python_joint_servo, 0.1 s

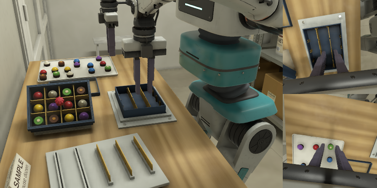R joints 107 82 -105 131 93 -90 57, 323 -334 87, 0 0 -100, 14 99 0, 37. L joints 111 13 -110 117 -78 68 -1, 320 16 65, 0 0 -100, -99 15 0, 28. Torso joints 365. Base. Camera 647 807 475, -33 -83 -45, -93 37 0
right.servo_j([1.876, 1.431, -1.829, 2.287, 1.632, -1.579, 0.993])
right.gripper.move(0.037)
left.servo_j([1.939, 0.234, -1.924, 2.045, -1.354, 1.187, -0.013])
left.gripper.move(0.028)
torso.move(0.365)
base.move(0.000, 0.000, 0.000)

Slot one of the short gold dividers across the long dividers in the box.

left.servo_j([1.958, 0.354, -1.931, 2.038, -1.333, 1.226, -0.119])
